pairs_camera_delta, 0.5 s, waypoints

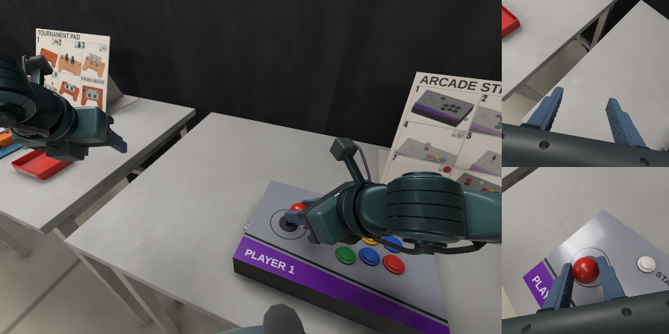R 90 80 422, -41 18 90, 81 -38 44, 33. L -280 -36 438, -8 21 97, 99 -8 10, 60. Base. Camera 457, 0 -76 -65

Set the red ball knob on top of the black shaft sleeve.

R: position x=-11 y=-11 z=+12 rotation rx=+0.0 ry=+0.1 rz=+0.0 grip=-33 | L: position x=+0 y=+0 z=+0 rotation rx=-0.1 ry=+0.1 rz=+0.0 | base forward=+0 left=+0 turn_left=+0.0
